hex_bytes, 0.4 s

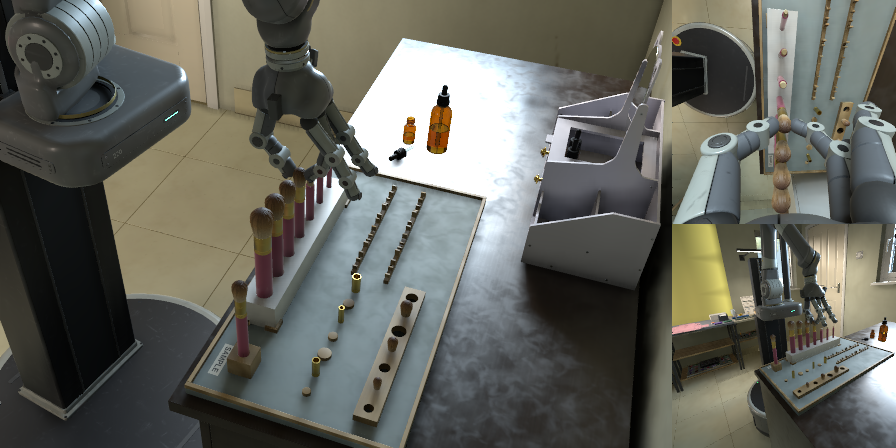R -33 673 938, 9 100 -2, 94 -9 -33, 13, tips 0 -18 174, 30 103 174, 0 18 177, -30 97 176. Base. Camera 865, 2 64 77, 100 -3 0

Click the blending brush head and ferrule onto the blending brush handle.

800800800800800800DF98006918A28007E681A800A2E924800800800800800800
